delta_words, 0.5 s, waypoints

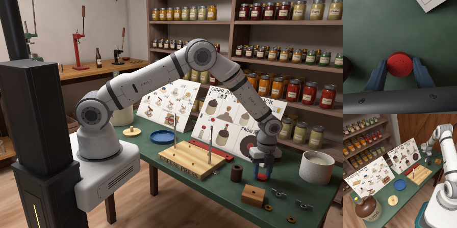R 362 582 832, -1 100 0, 100 1 10, 42. Base. Camera 1378, 0 36 93, 100 0 0

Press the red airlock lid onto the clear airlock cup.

R left 25 up 72 away 22 close 13
